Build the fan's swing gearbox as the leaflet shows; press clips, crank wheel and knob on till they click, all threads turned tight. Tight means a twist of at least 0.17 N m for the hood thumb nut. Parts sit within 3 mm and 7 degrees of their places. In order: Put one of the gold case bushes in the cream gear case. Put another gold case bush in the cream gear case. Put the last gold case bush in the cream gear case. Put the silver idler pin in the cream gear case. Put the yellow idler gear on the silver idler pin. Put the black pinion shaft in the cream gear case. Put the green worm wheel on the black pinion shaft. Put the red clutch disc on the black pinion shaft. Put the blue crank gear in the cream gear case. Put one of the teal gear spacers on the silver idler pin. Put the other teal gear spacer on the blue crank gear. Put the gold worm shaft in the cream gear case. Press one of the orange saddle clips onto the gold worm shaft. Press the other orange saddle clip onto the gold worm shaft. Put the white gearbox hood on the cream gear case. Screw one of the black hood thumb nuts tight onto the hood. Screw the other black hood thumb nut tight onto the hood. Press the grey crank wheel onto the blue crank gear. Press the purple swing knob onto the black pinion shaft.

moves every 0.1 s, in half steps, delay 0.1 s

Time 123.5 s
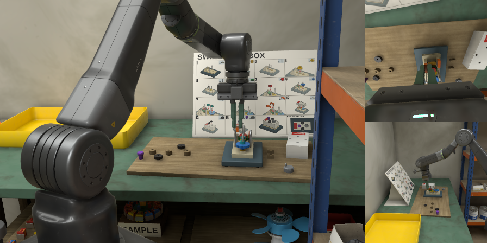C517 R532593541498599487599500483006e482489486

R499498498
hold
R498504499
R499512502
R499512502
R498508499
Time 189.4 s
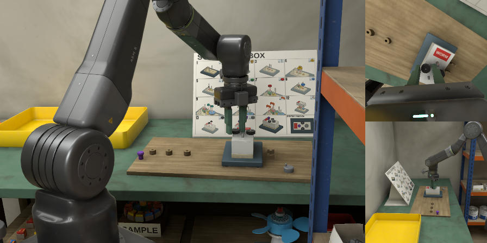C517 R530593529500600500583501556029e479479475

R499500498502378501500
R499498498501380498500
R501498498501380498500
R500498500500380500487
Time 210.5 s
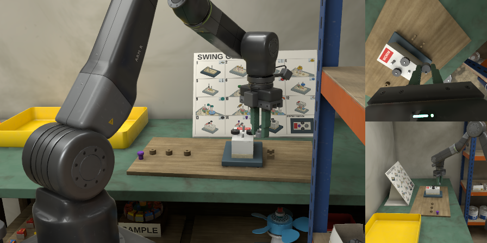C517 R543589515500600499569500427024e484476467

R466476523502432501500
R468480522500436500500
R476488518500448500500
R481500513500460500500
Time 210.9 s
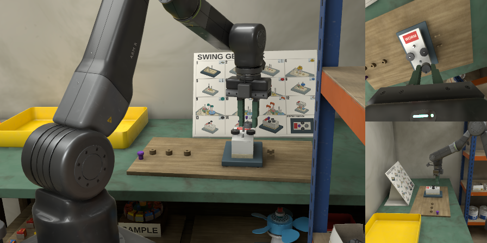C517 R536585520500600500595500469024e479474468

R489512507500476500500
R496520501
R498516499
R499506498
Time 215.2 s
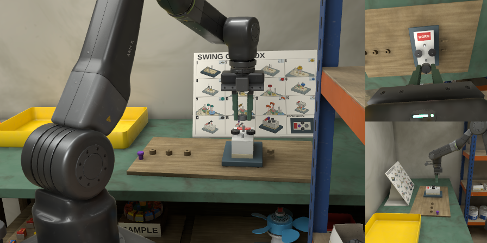C517 R534581522500600500599500483024e478473466

R499502498
R499520498
R499540498
R499544498
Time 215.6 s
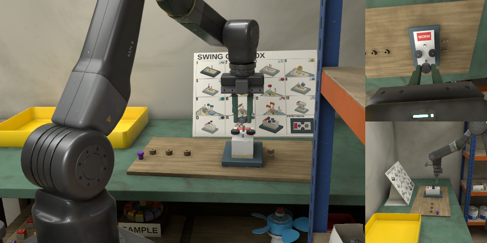C517 R534585522500600500599500483024e479474468

R499538498
R499528498
R499520498
R499510498
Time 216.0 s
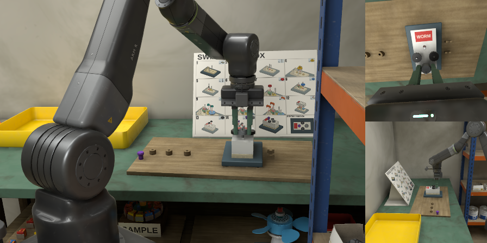C517 R534592521500600500599500483024e480477471

hold
hold
hold
hold
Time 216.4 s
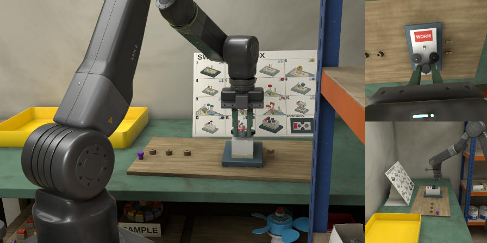C517 R534593521500600500599500483024e481477471

hold
R499500496
hold
hold
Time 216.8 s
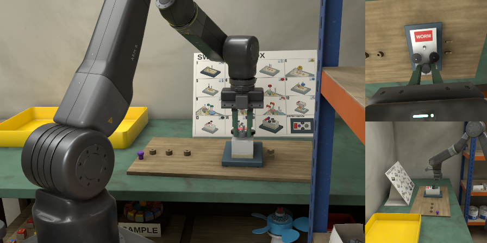C517 R534593521500600501599500484024e481477471

R499508498
R499518498
R499522498
R499528498
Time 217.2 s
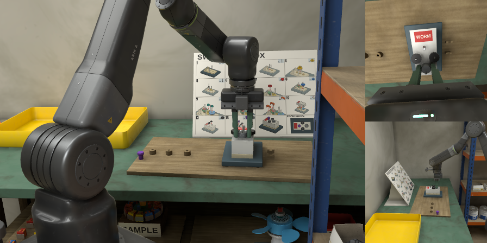C517 R534593521501600501599500484024e481477471

R499530498
hold
hold
hold
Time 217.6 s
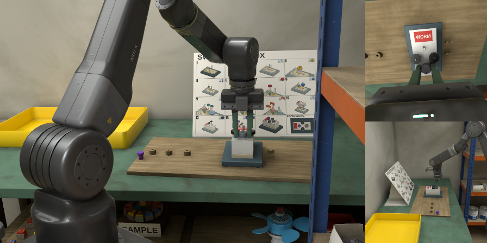C517 R534594521501600501599499484025e481477472

R497512497
R497498497
R499488498
R499480498
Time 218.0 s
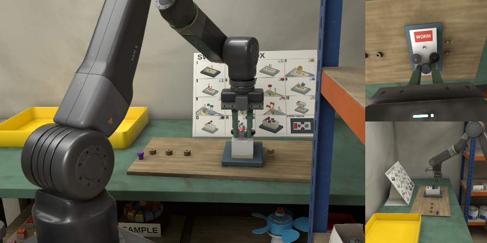C517 R534593521500600500599500483024e481477471

hold
R499494498
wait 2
R499498498
R499496498
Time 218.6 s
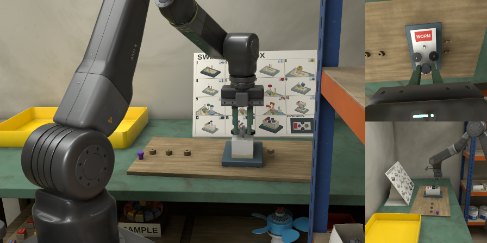C517 R534591521500600500599500483024e480476470

R499484498
R498470499
R498462499
R500462500
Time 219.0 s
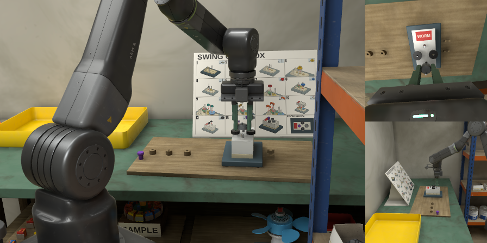C517 R534586521500600500599500483024e479474468

R501468498
R499478498
R499488498
hold
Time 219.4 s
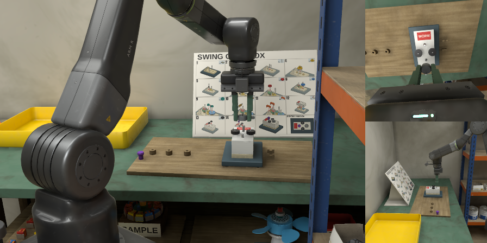C517 R534581521500600500599500483024e477473466

hold
R498520499
R498542499
R498546499
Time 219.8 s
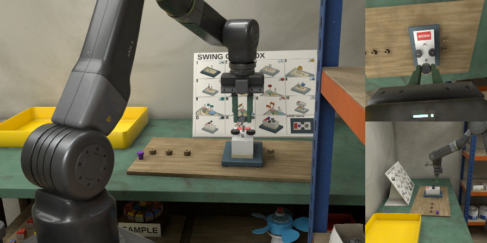C517 R534585521500600500599500483024e479474468

R499538498
R499528498
R499522498
hold
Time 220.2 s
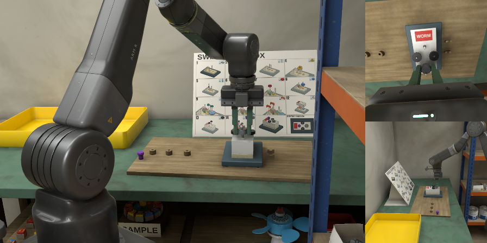C517 R534592521500600500599500484024e480476470

R499508498500502500500
R499508498
hold
R499506498
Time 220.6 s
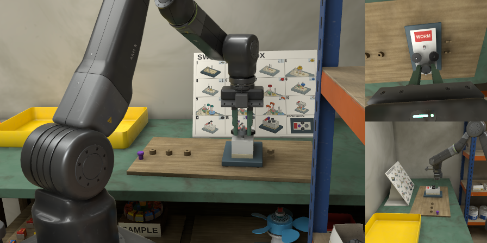C517 R534592521500600501598500483024e480476470

R499500498500498500500
R499494498500494500500
R498494499498486499500
R500494500500480500500
R500496500500480500500
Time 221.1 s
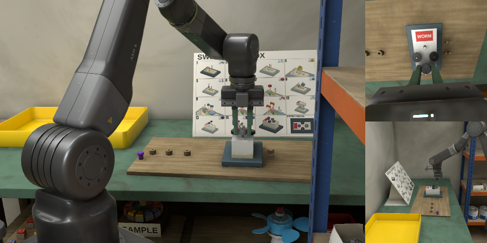C517 R534591521500600500599500490024e480476470

R500496500500486500500
R498498499500492500500
R498500499
R498504499
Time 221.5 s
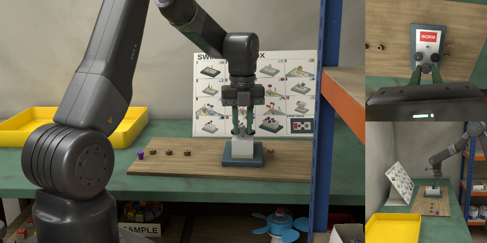C517 R534591522500600500600500499024e480476470

R500510500
R501514498
R499512498
hold
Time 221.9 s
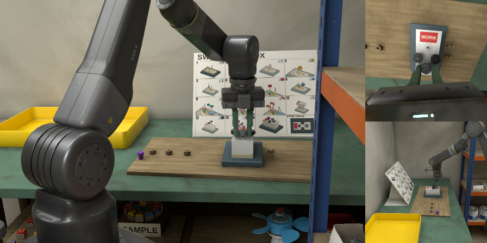C517 R534593522500600500600500499024e481477471

hold
hold
hold
R499498498500500500510
R499498498500500500506
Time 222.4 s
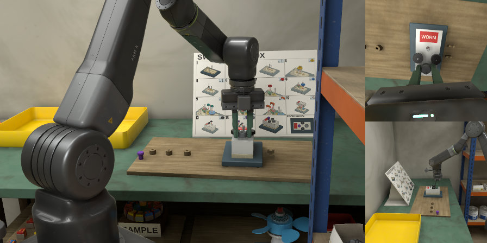C517 R534594522500600500600500499024e481477471

hold
hold
hold
hold
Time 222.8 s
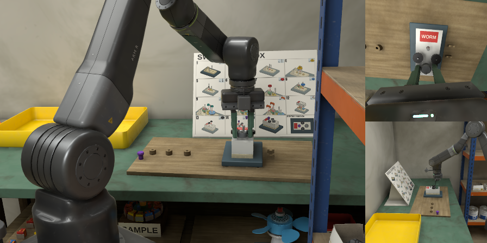C517 R534594522500600500600500499030e481477471

R500496500
R500484500
R499470498
R499474498
R498488499
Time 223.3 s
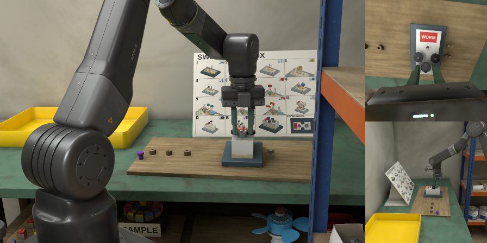C517 R534590522500600500600500499030e480476470

hold
hold
R499498498500500500480
hold
hold
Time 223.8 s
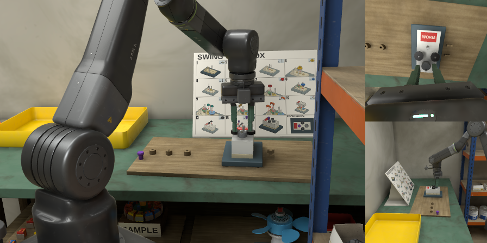C517 R534589522500600500600500499030e479476470

hold
hold
R501504498
R501508498
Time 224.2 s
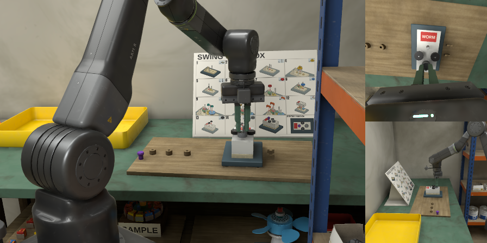C517 R534589522500600500600500499010e480476470

hold
R498500499
hold
hold
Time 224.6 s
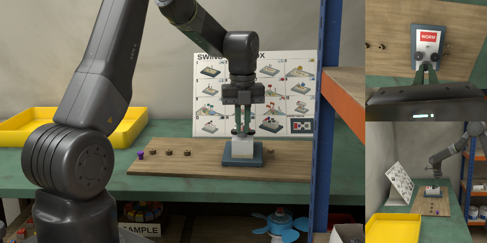C517 R534590522500600500600500499010e480476470

hold
R499512498
R499522498
R498530499
R498538499
